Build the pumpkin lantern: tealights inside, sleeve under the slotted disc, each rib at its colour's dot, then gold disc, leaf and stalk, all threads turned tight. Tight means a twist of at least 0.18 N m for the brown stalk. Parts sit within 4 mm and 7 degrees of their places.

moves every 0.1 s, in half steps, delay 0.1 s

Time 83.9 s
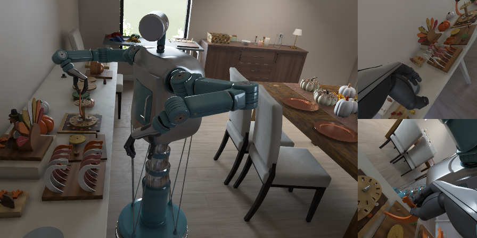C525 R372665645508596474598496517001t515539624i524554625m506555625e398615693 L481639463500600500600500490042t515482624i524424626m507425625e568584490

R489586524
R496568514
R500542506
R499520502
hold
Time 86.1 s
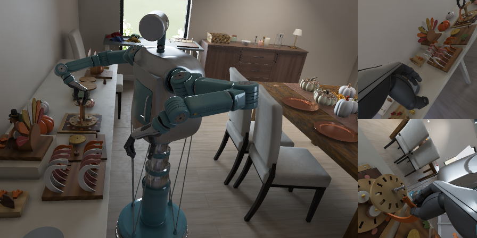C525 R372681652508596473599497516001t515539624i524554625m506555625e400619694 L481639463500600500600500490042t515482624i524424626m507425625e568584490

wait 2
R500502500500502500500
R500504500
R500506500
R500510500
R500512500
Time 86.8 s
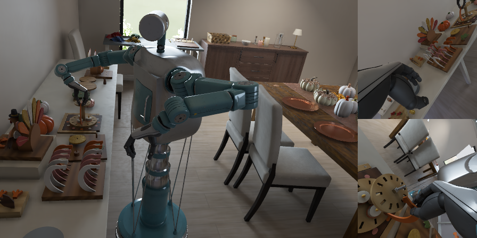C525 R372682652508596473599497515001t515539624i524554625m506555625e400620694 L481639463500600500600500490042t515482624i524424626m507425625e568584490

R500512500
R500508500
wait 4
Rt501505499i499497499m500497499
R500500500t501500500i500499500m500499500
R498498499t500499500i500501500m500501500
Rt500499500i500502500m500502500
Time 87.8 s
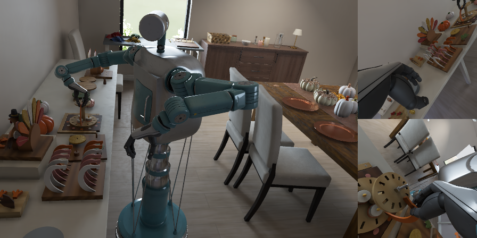C525 R372683652508596473599497515002t515537625i524555626m506555626e400620693 L481639463500600500600500490042t515482624i524424626m507425625e568584490

R500498500t500499500i500503500m500503500
R500494500t500498500i500503500m500503500
R501476498t500496500i500505500m500504500
R502458492501502498500
R514446464501506498500i500502500
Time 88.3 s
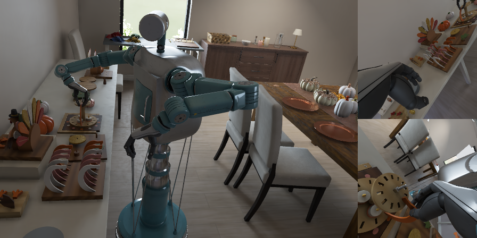C525 R372679651508596473599496515012t515534625i524560626m506560626e400619694 L481639463500600500600500490042t515482624i524424626m507425625e568584490

R526444433502512501500
R538452405506522502500
R544462392508534500500e488502484
R546472384508542500500
R546478382511546499500
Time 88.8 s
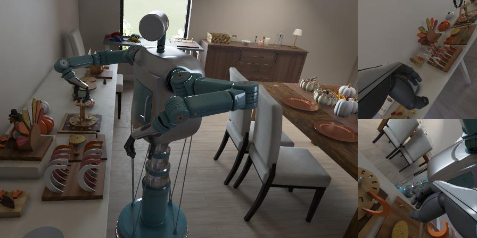C525 R379668630502597477600497496013t515533625i524561626m506561626e398619691 L481639463500600500600500490042t515482624i524424626m507425625e568584490

R549482381511546499500
R547484380509546496500
R547490380509546496500
R545492379509546496500e476520434
R545494378507546496500e476518427
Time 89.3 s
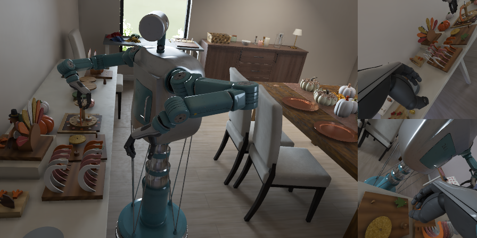C525 R391664600496599488590498456013t515533625i524561626m506561626e392625677 L481639463500600500600500490042t515482624i524424626m507425625e568584490

R545496378508546494500
R545500379508548494500
R545502379508548494500
R545504379506546493500
R545506379506546491500
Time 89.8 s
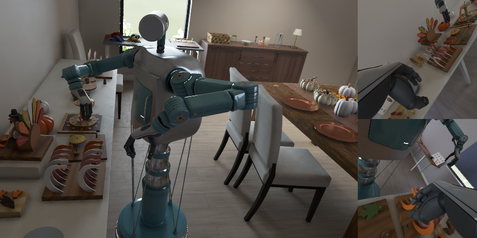C525 R402663569499600497564499423013t515533625i524561626m506561626e387630654 L481639463500600500600500490042t515482624i524424626m507425625e568584490

R543510379506546491500
R543514379505546491500
R542518381504546493500
R542526383504542493500
R540538391502532494500
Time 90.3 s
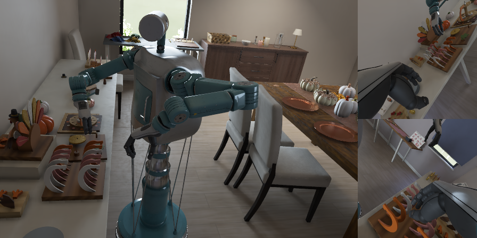C525 R413666538507600502529500404013t515533625i524561626m506561626e392633626 L481639463500600500600500490042t515482624i524424626m507425625e568584490

R536548406499522496500
R522552442500512500500
R509550473
R500534494
hold
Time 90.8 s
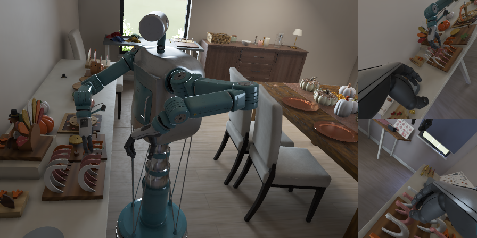C525 R420678522510600502516500401013t515533625i524561626m506561626e400637615 L481639463500600500600500490042t515482624i524424626m507425625e568584490

hold
hold
hold
R501512498
R501524496
R503530497
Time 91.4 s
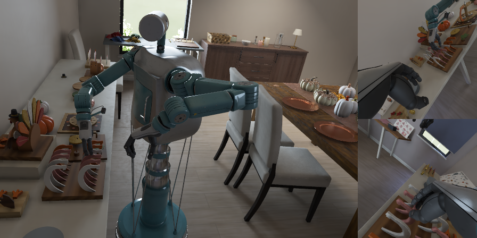C525 R420680521510600502516500401013t515533625i524561626m506561626e401639615 L481639463500600500600500490042t515482624i524424626m507425625e568584490

R501528498
R500518500
hold
hold
hold
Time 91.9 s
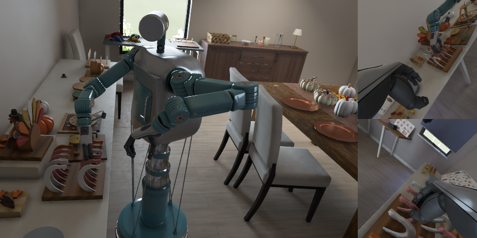C525 R420684521510600502516500401013t515533625i524561626m506561626e402640615 L481639463500600500600500490042t515482624i524424626m507425625e568584490

hold
Rt500507500i500494500m500494500
hold
Rt500507500i500494500m500494500
Rt500506499i500494499m500494499
R500496500t501505498i499497499m500498498
R500488500t501509496i498497498m500497497
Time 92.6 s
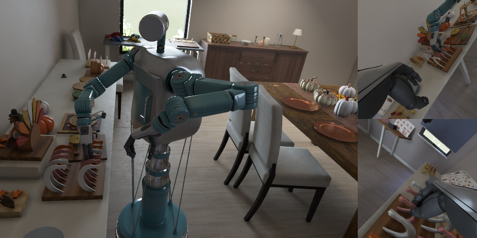C525 R420684521509600502516500401002t515538625i525554626m506555626e402640615 L481639463500600500600500490042t515482624i524424626m507425625e568584490

R498484499t502513495i498496498m500496497e492488498
Rt501511496e494490498
hold
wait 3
R500496500
R498474499
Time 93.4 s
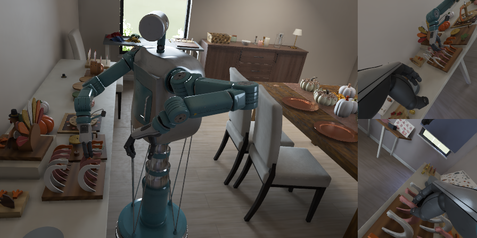C525 R420682521510600502516500401001t515539624i524555626m506555625e401638615 L481639463500600500600500490042t515482624i524424626m507425625e568584490

R494446498
R492414498
R490388497
R488372497
R488372499
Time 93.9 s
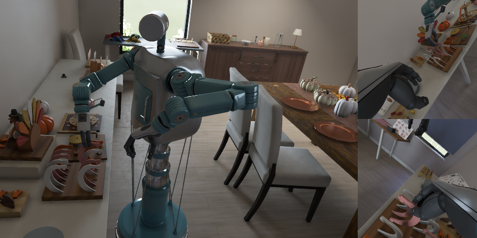C525 R418662521509600501516500401001t515540624i524555626m506555625e396628612 L481639463500600500600500490042t515482624i524424626m507425625e568584490

R485390510500498500500
R478412527500492500500
R463436562499478502500e466468543
R450454594497464503500
R443472613497454503500
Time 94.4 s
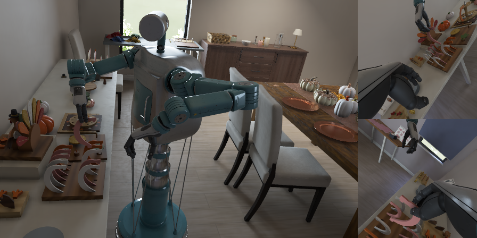C525 R411638529508600502526500403001t515540624i524555626m506555625e389618619 L481639463499600500600501490042t515482624i524424626m507425625e568584490

R441484619497450503500
R443492619498448501500
R443496621498446501500
R443502621498446501500
R443506621498446501500
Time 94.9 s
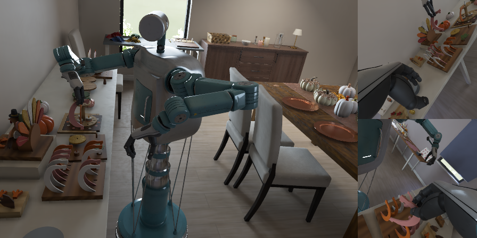C525 R395634564504600500569497428001t515540624i524555626m506555625e384619640 L481639463499600500600501490042t515482624i524424626m507425625e568584490

R443510621498446501500
R443514621498448501500e495478579
R443516621498456501500e495460588
R442518623498466499500e502456594
R445522622498480499500e511472590
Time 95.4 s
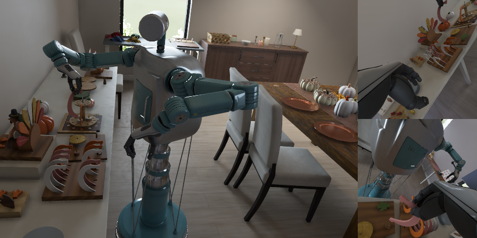C525 R382637592503600498591497459001t515540624i524555626m506555625e383613661 L481639463499600500600501490042t515482624i524424626m507425625e568584490

R445526620e518476588
R448532618e522482580
R450534617e523488568
R450544615
R453552612502500501500
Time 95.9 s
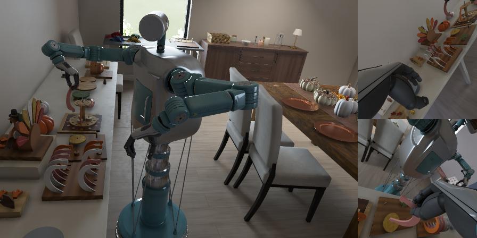C525 R368646626504600497593496465001t515540624i524555626m506555625e390610682 L481639463499600500600501490042t515482624i524424626m507425625e568584490

R459566605
R464578594
R479598569
R492608544
R502594525
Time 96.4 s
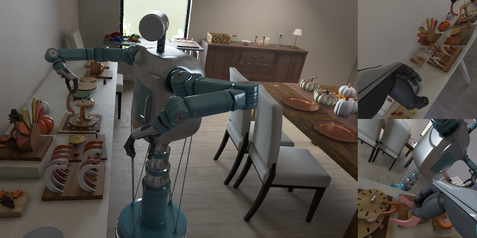C525 R361665646504600498593495465001t515540624i524555626m506555625e394615688 L481639463500600500600501490042t515482624i524424626m507425625e568584490

R503568513
R503540505
R500520500
hold
hold
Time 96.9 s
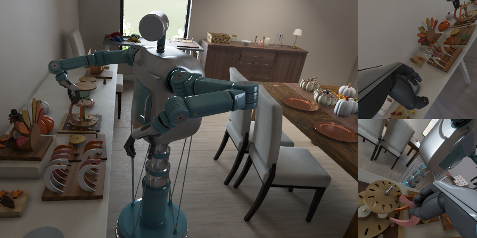C525 R362678649504600498593496465001t515540624i524555626m506555625e395618687 L481639463500600500600500490042t515482624i524424626m507425625e568584490

hold
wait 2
R501504504501500496500
R501506511502500492500
R502506509
hold
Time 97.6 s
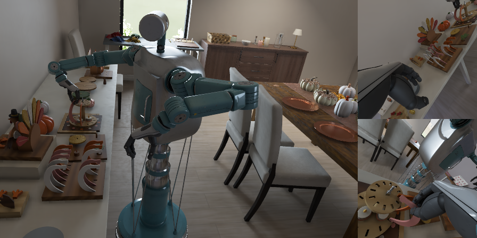C525 R362679651507600499593493464001t515540624i524555626m506555625e395619687 L481639463500600500600500490042t515482624i524424626m507425625e568584490

hold
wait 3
R500504500500498500500
R500508500
R500512500
R500510500
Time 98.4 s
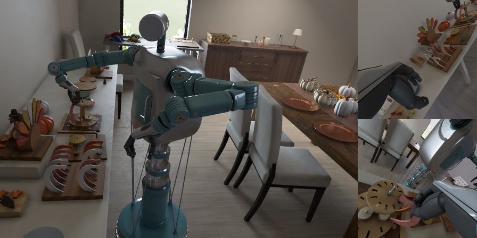C525 R362680651507600499594493465001t515540624i524555626m506555625e395619686 L481639463500600500600500490042t515482624i524424626m507425625e568584490

hold
hold
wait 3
R500502500
R500506500e495498497
R500512500e497498497
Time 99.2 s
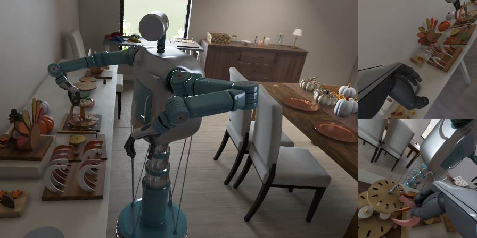C525 R362682651507600499594493465001t515540624i524555626m506555625e394620686 L481639463500600500600500490042t515482624i524424626m507425625e568584490

R500512500
R500510500
R500506500
hold
hold
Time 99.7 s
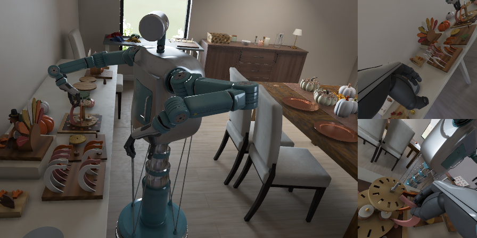C525 R362684651507600499594493465000t515540624i524555626m506555625e394620685 L481639463500600500600500490042t515482624i524424626m507425625e568584490

hold
R500502500
hold
Rt501509497i499494498
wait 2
R500500500t500505499i499497499m500498499
Rt500501500i500501500m500499500
R500498500t500499500m500501500
Rt500499500i500502500m500502500
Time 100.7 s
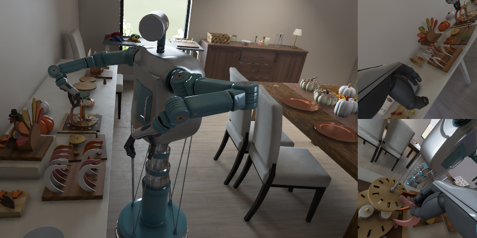C525 R362684651507600499594493465002t515539625i524556626m507556625e394620685 L481639463500600500600500490042t515482624i524424626m507425625e568584490

R500498500t500498500i500502500m500503500
R500494500t500498500i500503500m500503500
R501474498t500496500i500504500m500503500
R505456491
R519444462500506500500
